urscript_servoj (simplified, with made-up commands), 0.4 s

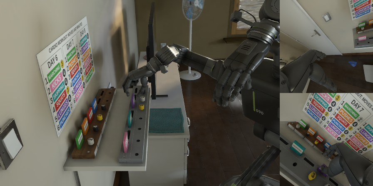R joints 140 77 -101 119 -121 85 -114, 529 -404 967, 24 -12 -96, 86 -43 27, 32, tips 15 23 124, 23 71 125, 6 71 125, -10 40 66, -21 39 60. L joints 154 27 -88 79 99 -100 53, 509 112 1179, 0 0 -100, -100 0 0, 96, tips 15 12 123, 21 -106 124, 4 -106 125, -13 -107 122, -28 -104 102. Torso joints 126. Base. Camera 1011 503 1501, -44 -77 -46, -85 52 -7
right: servoj([2.4366, 1.3363, -1.7617, 2.0812, -2.1057, 1.4862, -1.9888])
right: rq_move(169)
right: set_thumb([0.015, 0.023, 0.124])
right: set_index([0.023, 0.071, 0.125])
right: set_middle([0.006, 0.071, 0.125])
right: set_ring([-0.010, 0.040, 0.066])
right: set_little([-0.021, 0.039, 0.060])
left: servoj([2.6907, 0.4741, -1.5358, 1.3838, 1.7362, -1.7369, 0.9276])
left: rq_move(0)
left: set_thumb([0.015, 0.012, 0.123])
left: set_index([0.021, -0.106, 0.124])
left: set_middle([0.004, -0.106, 0.125])
left: set_ring([-0.013, -0.107, 0.122])
left: set_little([-0.028, -0.104, 0.102])
set_torso([0.126])
set_base([0.000, 0.000, 0.0000])

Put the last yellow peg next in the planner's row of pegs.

right: servoj([2.3664, 1.4070, -1.7812, 2.2465, -2.1740, 1.4773, -1.8952])
right: rq_move(170)
right: set_index([0.023, 0.070, 0.125])
right: set_middle([0.007, 0.071, 0.125])
right: set_ring([-0.010, 0.040, 0.065])
left: servoj([2.6901, 0.4733, -1.5362, 1.3829, 1.7355, -1.7362, 0.9273])
set_base([0.000, 0.000, -0.0001])
